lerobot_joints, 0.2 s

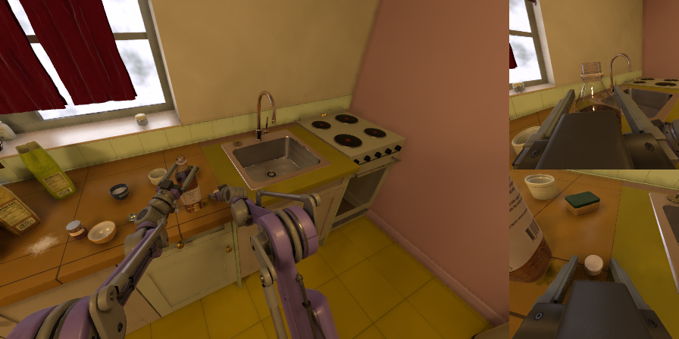R joints 5 39 124 22 32 -26, 740 -196 16, 81 12 -57, 15 -99 0, 62. L joints -10 37 120 116 34 -116, 726 -81 218, 74 -65 17, -65 -76 0, 76. Torso joints 314. Camera 34 -40 698, 70 -36 -61, -46 -89 0
{"right_j1.pos": 4.8, "right_j2.pos": 38.6, "right_j3.pos": 123.9, "right_j4.pos": 21.9, "right_j5.pos": 31.8, "right_j6.pos": -26.4, "right_grip.pos": 77, "left_j1.pos": -10.2, "left_j2.pos": 37.4, "left_j3.pos": 119.6, "left_j4.pos": 115.7, "left_j5.pos": 34.3, "left_j6.pos": -115.9, "left_grip.pos": 95, "t1.pos": 314.1}

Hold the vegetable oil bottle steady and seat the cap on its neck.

{"right_j1.pos": 4.8, "right_j2.pos": 38.7, "right_j3.pos": 123.8, "right_j4.pos": 21.9, "right_j5.pos": 31.9, "right_j6.pos": -26.5, "right_grip.pos": 72, "left_j1.pos": -10.2, "left_j2.pos": 37.4, "left_j3.pos": 119.6, "left_j4.pos": 115.7, "left_j5.pos": 34.3, "left_j6.pos": -115.9, "left_grip.pos": 91, "t1.pos": 314.1}
